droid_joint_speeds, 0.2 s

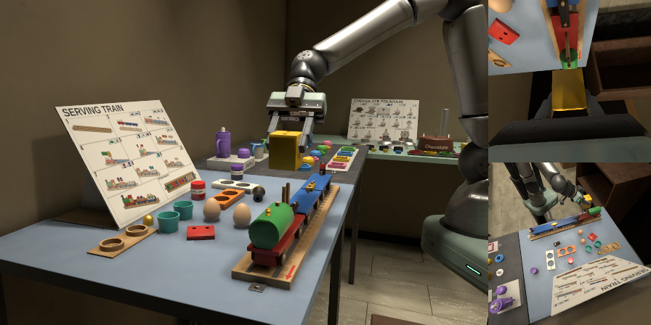R joints 35 11 29 113 56 50 -101, 547 79 208, 39 65 -65, -86 52 0, 52. Torso joints 394. Camera 742 759 318, -16 -97 -20, -99 16 1

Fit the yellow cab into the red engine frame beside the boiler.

[-0.02, 0.12, 0.03, 0.17, 0.14, -0.21, -0.25, 0.62, 0.000]
